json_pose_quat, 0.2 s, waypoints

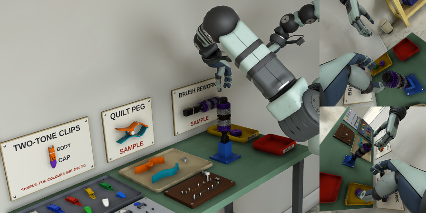R 464 -204 276, 1 0 -100, 51 86 1, 58, tips 12 4 105, 20 74 106, 5 74 106, -9 34 56. L 504 -10 268, 0 0 -100, -25 97 0, 44, tips 12 -11 105, 20 -68 105, 5 -67 105, -8 -34 56. Base. Camera -406 1071 641, 72 -62 -29, -67 -74 -8
{"right": {"position": [0.464, -0.204, 0.276], "rotation": [0.004, 0.264, 0.965, 0.002], "gripper": 0.058, "thumb": [0.012, 0.004, 0.105], "index": [0.020, 0.074, 0.106], "middle": [0.005, 0.074, 0.106], "ring": [-0.009, 0.034, 0.056]}, "left": {"position": [0.504, -0.010, 0.268], "rotation": [0.001, 0.125, -0.992, 0.000], "gripper": 0.044, "thumb": [0.012, -0.011, 0.105], "index": [0.020, -0.068, 0.105], "middle": [0.005, -0.067, 0.105], "ring": [-0.008, -0.034, 0.056]}, "base": [0.000, 0.000, 0.000]}

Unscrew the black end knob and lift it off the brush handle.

{"right": {"rotation": [0.004, 0.264, 0.965, 0.004], "thumb": [0.012, 0.003, 0.105]}, "left": {"position": [0.504, -0.010, 0.228], "rotation": [0.001, 0.129, -0.992, 0.003], "gripper": 0.021, "thumb": [0.012, -0.024, 0.105], "index": [0.020, -0.055, 0.105], "middle": [0.005, -0.054, 0.105]}}
